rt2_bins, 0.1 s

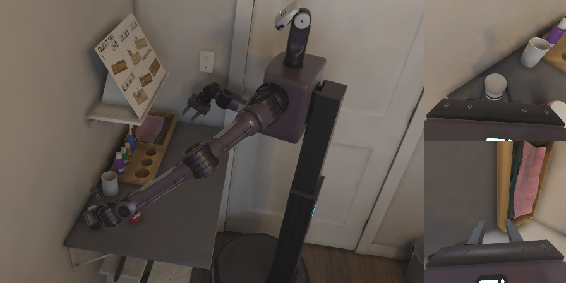R 558 -147 118, 55 4 -83, 78 34 53, 45. L 558 586 72, 71 -35 -61, -45 -90 0, 44. Base. Camera -232 1370 1160, 32 -75 -57, -90 -44 7

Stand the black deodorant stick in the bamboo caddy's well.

0 128 128 128 128 128 128 151 128 128 128 128 128 128 163 128 128 128
